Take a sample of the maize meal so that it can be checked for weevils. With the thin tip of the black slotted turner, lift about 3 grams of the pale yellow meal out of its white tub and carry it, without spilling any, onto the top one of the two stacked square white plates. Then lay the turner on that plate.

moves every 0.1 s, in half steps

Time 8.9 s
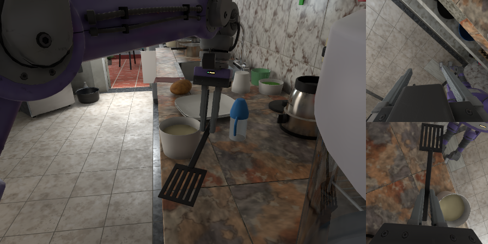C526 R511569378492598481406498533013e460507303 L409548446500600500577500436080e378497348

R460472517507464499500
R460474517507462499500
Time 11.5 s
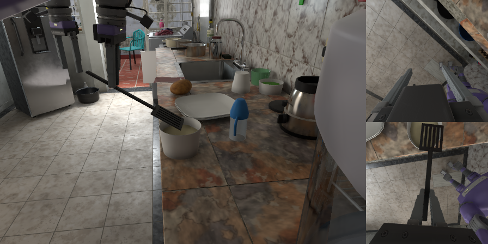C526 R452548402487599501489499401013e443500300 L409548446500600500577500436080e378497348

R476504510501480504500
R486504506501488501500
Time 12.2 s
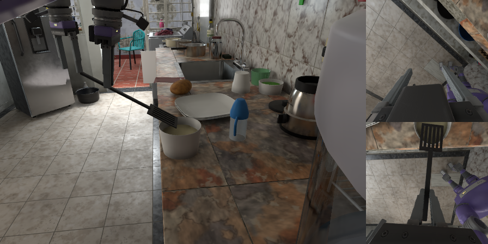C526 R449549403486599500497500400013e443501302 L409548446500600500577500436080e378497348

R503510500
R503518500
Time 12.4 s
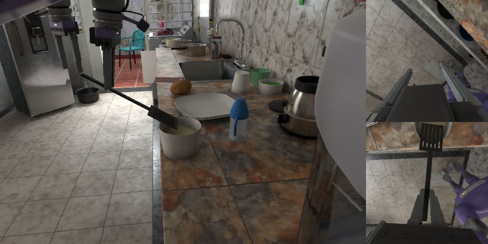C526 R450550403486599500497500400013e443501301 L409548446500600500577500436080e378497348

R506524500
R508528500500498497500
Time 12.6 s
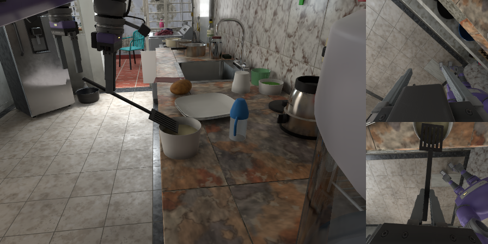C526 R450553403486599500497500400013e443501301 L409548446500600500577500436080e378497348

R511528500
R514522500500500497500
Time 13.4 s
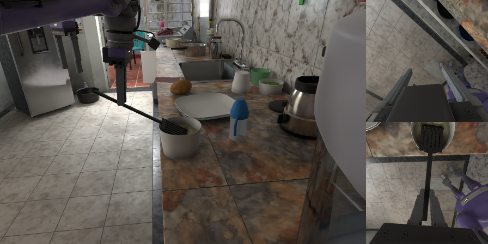C526 R457561403489599500498500400013e444501300 L409548446500600500577500436080e378497348

R511508500
R507506499
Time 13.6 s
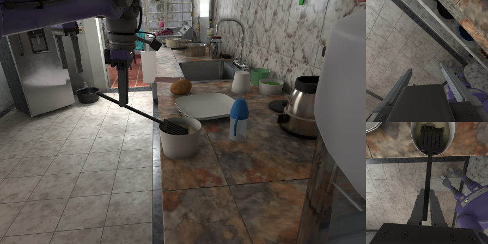C526 R458562403490600500498500400013e444501300 L409548446500600500577500436080e378497348

R503504500500500497500
R499504501500500494500
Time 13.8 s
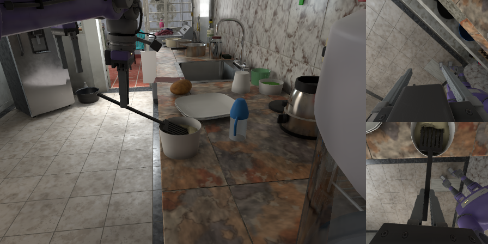C526 R458562403491600500498500400013e444501300 L409548446500600500577500436080e378497348

R494506500499500493500
R492508500500500489500
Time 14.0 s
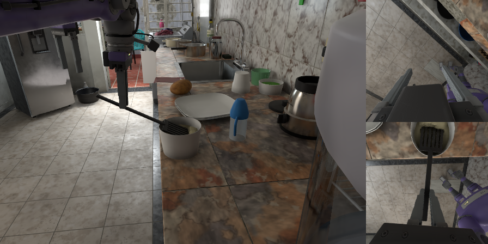C526 R457563403494600500498500400013e444501300 L409548446500600500577500436080e378497348

R489510500500500486500
R487514501499500484500
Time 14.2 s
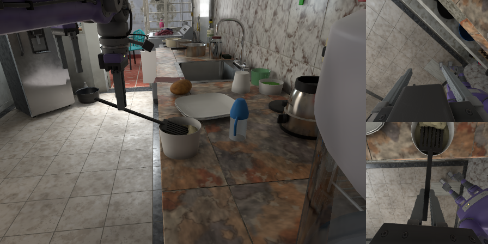C526 R456565403500600500498500400013e443500300 L409548446500600500577500436080e378497348

R489516500500500483500
R489516500500500483500
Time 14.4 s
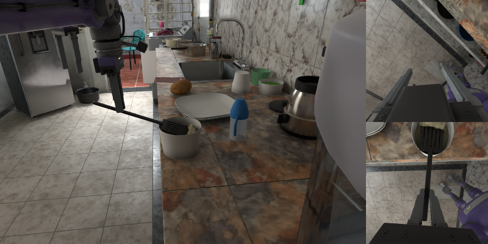C526 R455566403506600500497500400013e442500299 L409548446500600500577500436080e378497348

R489516500499500482500
R490518501499500482500
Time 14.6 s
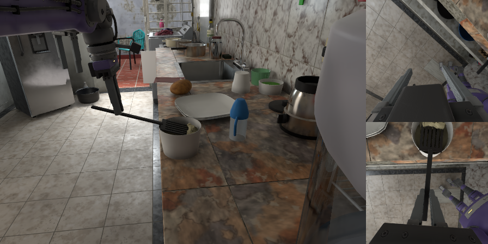C526 R454568403513599499498500400013e441500299 L409548446500600500577500436080e378497348

R490520501500500480500
R492520500500500480500
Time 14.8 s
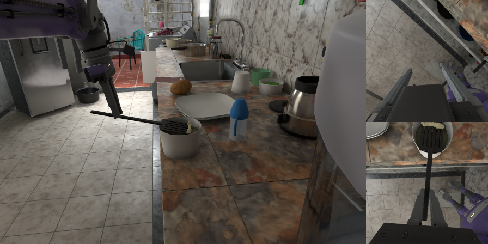C526 R453571403521598500497500400013e439499299 L409548446500600500577500436080e378497348

R492518500500500480500
R494518500499500479500
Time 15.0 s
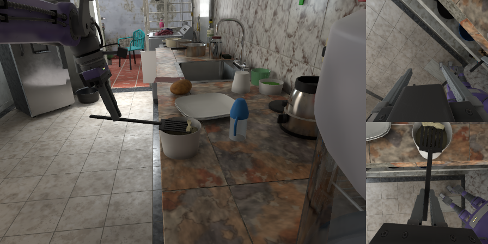C526 R452573403528596500498500400013e438499300 L409548446500600500577500436080e378497348

R494516500499500479500
R493514501500500480500
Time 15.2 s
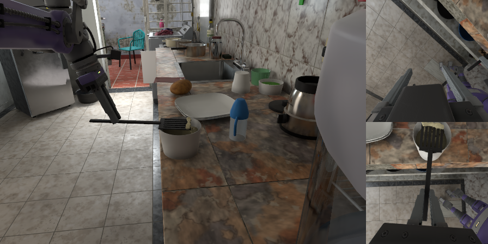C526 R451574403535594499497500400013e437500300 L409548446500600500577500436080e378497348

R494514500500500483500
R497510500499500487500
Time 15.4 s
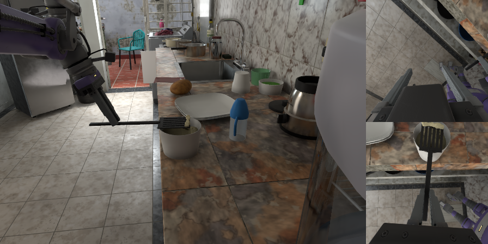C526 R451576403541591499498500400013e436500301 L409548446500600500577500436080e378497348

R500504500499500493500
R500502500
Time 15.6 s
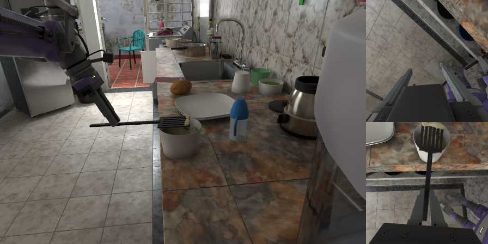C526 R451576403543590499498500400013e435501302 L409548446500600500577500436080e378497348

hold
hold
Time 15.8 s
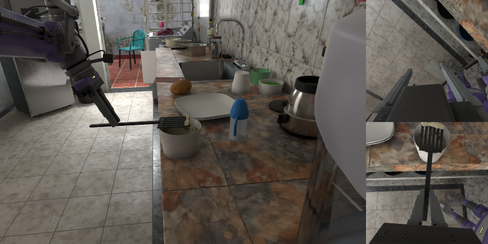C526 R451576403543590499498500400013e435501302 L409548446500600500577500436080e378497348

hold
hold
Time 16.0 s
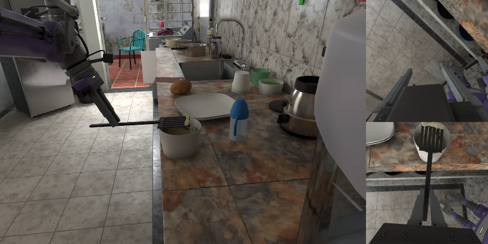C526 R451576403543590499498500400013e435501302 L409548446500600500577500436080e378497348

R499496501
R500490503501498501500
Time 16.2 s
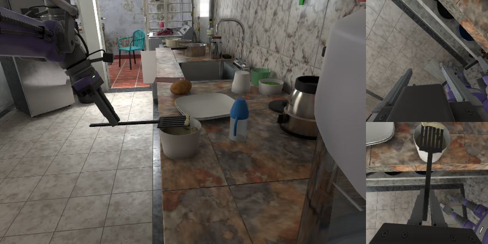C526 R451576403542591499498500400013e435501302 L409548446500600500577500436080e378497348

R501484507501492504500
R501480510500488506500
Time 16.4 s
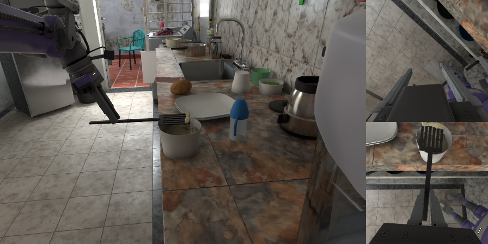C526 R451574404541591501501500400013e436500301 L409548446500600500577500436080e378497348

R503476517499486507500
R504476521499482507500
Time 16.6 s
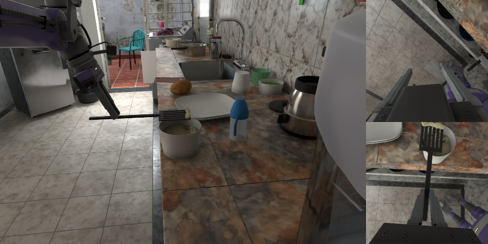C526 R451571406538593502507499400013e436500301 L409548446500600500577500436080e378497348

R507478527499476507500
R510482530500474506500
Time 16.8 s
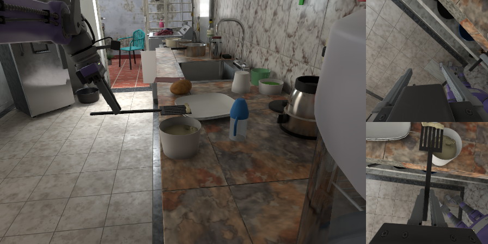C526 R452569409535594505517499401013e437501302 L409548446500600500577500436080e378497348

R513490533501472504500
R515496535500472503500
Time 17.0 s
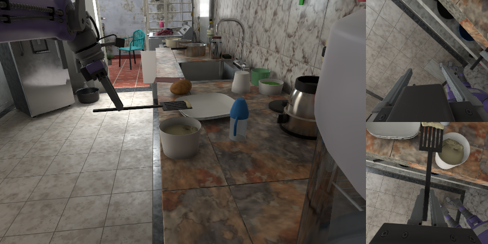C526 R453568413533594509527500404013e437501303 L409548446500600500577500436080e378497348

R518500535499472501500
R520506537500470500500
